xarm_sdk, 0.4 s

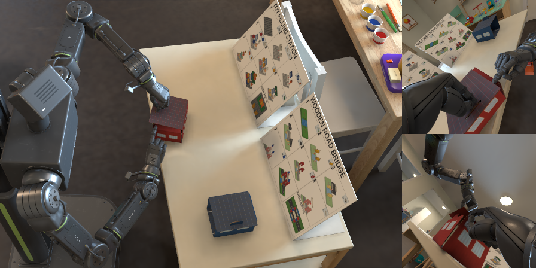R 387 184 42, 22 92 -32, 8 31 95, 0, tips 27 65 79, 24 90 103, 5 34 54, -8 32 49, -18 32 46. L 385 273 114, -5 -2 -100, -94 34 4, 0, tips 10 -39 101, 18 -41 105, 3 -43 105, -11 -42 102, -23 -44 91. Base. Camera 437 -871 1680, 6 55 -83, 100 0 7
right.set_servo_cartesian([387.0, 183.9, 41.7, 108.9, 0.0, 166.4])
right.set_gripper_position(0)
right.move_thumb(27.2, 65.4, 79.1)
right.move_index(24.2, 90.1, 102.8)
right.move_middle(4.8, 34.0, 54.1)
right.move_ring(-8.0, 31.5, 48.9)
right.move_little(-18.3, 31.8, 45.8)
left.set_servo_cartesian([385.5, 272.7, 113.6, 177.5, -2.1, -109.6])
left.set_gripper_position(0)
left.move_thumb(10.0, -39.0, 101.2)
left.move_index(18.4, -40.6, 105.0)
left.move_middle(2.5, -42.9, 105.4)
left.move_ring(-10.7, -42.3, 102.3)
left.move_little(-23.4, -43.8, 91.4)
base.move(0.0, 0.0, 0.0)

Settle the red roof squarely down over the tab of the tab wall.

right.set_servo_cartesian([386.8, 182.6, 40.5, 109.0, 0.0, 166.4])
right.move_thumb(27.2, 65.3, 79.1)
right.move_index(24.3, 87.2, 103.8)
right.move_middle(4.7, 33.9, 54.3)
right.move_ring(-8.0, 31.6, 48.8)
right.move_little(-18.3, 31.9, 45.8)
left.set_servo_cartesian([385.6, 272.9, 113.4, 177.5, -2.1, -109.6])
left.move_thumb(9.7, -39.0, 101.3)
left.move_index(19.3, -40.8, 105.7)
left.move_middle(3.3, -42.3, 105.2)
left.move_little(-23.3, -44.0, 91.4)
base.move(-0.1, 0.1, 0.0)
